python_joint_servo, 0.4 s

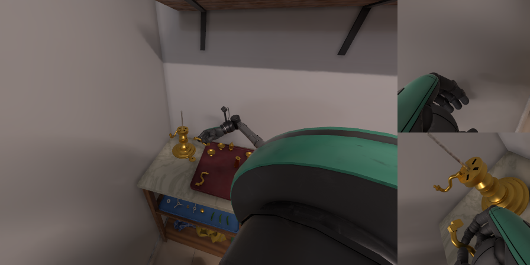R joints 15 52 8 54 110 -90 7, 429 -455 167, -12 96 -24, 91 1 -41, 0, tips 18 36 106, 19 55 108, 7 45 63, -10 42 56, -22 42 51. L joints -41 12 0 132 3 -55 6, 268 230 -13, -3 4 -100, -100 5 3, 39, tips 15 -20 124, 21 -74 125, 4 -74 126, -12 -75 122, -28 -76 109. Torso joints 377. Base. Head -46 34. Camera 71 -64 603, 57 -59 -57, -72 -70 1
right.servo_j([0.263, 0.908, 0.147, 0.945, 1.920, -1.570, 0.129])
right.gripper.move(0.000)
right.move_thumb(0.018, 0.036, 0.106)
right.move_index(0.019, 0.055, 0.108)
right.move_middle(0.007, 0.045, 0.063)
right.move_ring(-0.010, 0.042, 0.056)
right.move_little(-0.022, 0.042, 0.051)
left.servo_j([-0.718, 0.205, 0.004, 2.305, 0.051, -0.952, 0.108])
left.gripper.move(0.039)
left.move_thumb(0.015, -0.020, 0.124)
left.move_index(0.021, -0.074, 0.125)
left.move_middle(0.004, -0.074, 0.126)
left.move_ring(-0.012, -0.075, 0.122)
left.move_little(-0.028, -0.076, 0.109)
torso.move(0.377)
base.move(0.000, 0.000, 0.000)
head.move(-0.799, 0.595)

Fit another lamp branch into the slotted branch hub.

right.servo_j([0.226, 0.891, 0.169, 1.053, 1.923, -1.376, 0.619])
right.move_thumb(0.019, 0.041, 0.103)
right.move_index(0.020, 0.049, 0.105)
right.move_ring(-0.011, 0.043, 0.056)
right.move_little(-0.022, 0.042, 0.050)
left.move_thumb(0.015, -0.019, 0.124)
left.move_middle(0.004, -0.074, 0.125)
left.move_little(-0.027, -0.077, 0.109)
